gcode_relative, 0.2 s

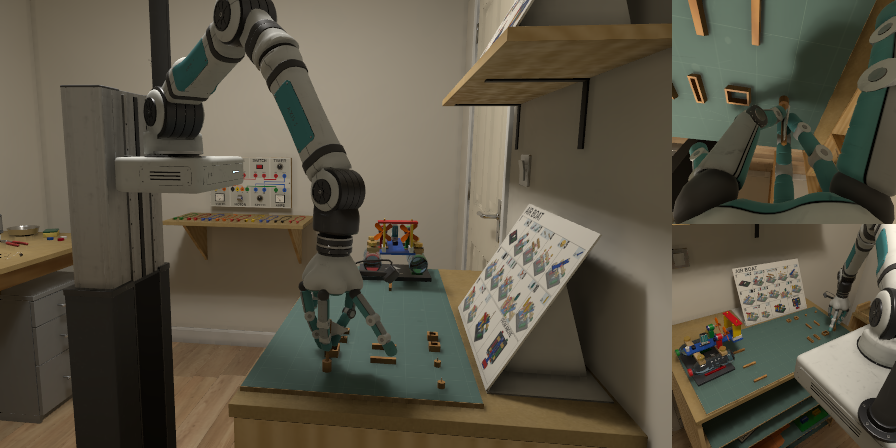R 495 -371 927, -5 0 -100, -71 -71 4, 3, tips 0 -10 148, 113 -36 129, 6 7 150, -5 7 150, -111 -36 131. Base. Camera 601 -1149 1245, -12 98 -15, 99 12 1

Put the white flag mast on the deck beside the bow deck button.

G91 G1 X0.0 Y0.0 Z0.0 A0.0 B0.0 C0.0 S0.0
M100 (thumb) 0.0 7.5 -5.4
M100 (index) -5.6 1.4 4.6
M100 (middle) -2.6 -4.5 -5.4
M100 (ring) 3.6 -5.9 -5.9
M100 (little) 5.2 1.9 4.7
